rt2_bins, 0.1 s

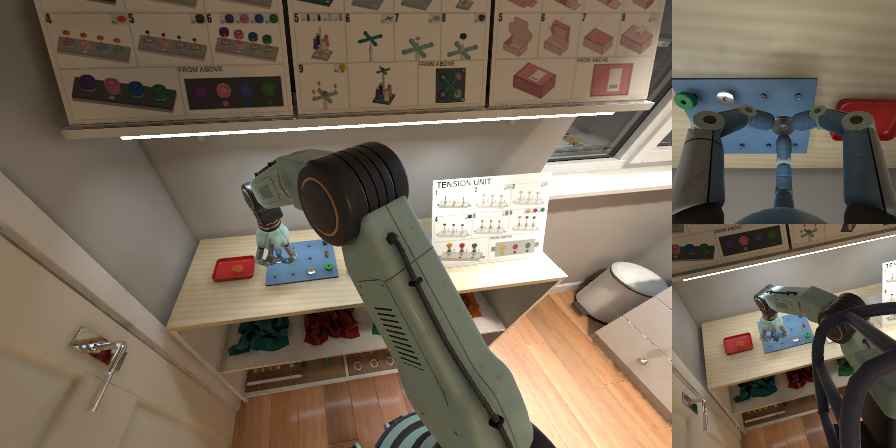R 552 137 90, 1 0 -100, 73 69 1, 22, tips 0 -20 132, 16 9 132, -17 9 133. Base. Head -25 42. Camera 48 175 666, 67 -31 -67, -42 -91 0

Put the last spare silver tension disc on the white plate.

0 122 111 130 128 128 128 242 128 128 128 128 128 128 128 128 128 128 128 128 128 128
